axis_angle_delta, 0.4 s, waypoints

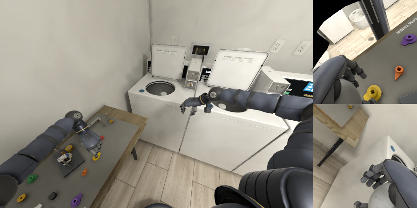R 518 -398 1014, 11 -7 -99, 73 68 3, 39, tips 15 19 125, 21 74 126, 4 74 125, -12 74 122, -28 76 110. L 501 210 924, -11 13 -99, 78 63 0, 29, tips 15 -17 124, 15 -78 125, 6 -44 74, -10 -40 66, -21 -39 60. Base. Camera 129 -30 1510, 71 -27 -65, -35 -94 0

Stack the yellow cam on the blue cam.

right position: 0.0 0.0 0.0; gripper: 4.0; thumb: 0.0 0.0 0.0; index: 0.0 0.1 0.0; middle: 0.0 0.0 0.0; ring: 0.0 0.0 0.0; little: 0.0 0.0 0.0
left position: 0.0 -0.2 -3.4; rotation: 0.50 0.24 -0.83 1.0; gripper: 2.9; thumb: 0.0 0.0 0.0; middle: 0.0 0.0 0.0; ring: 0.0 0.0 -0.1; little: 0.0 0.0 0.0
base: 0.0 0.0 0.0
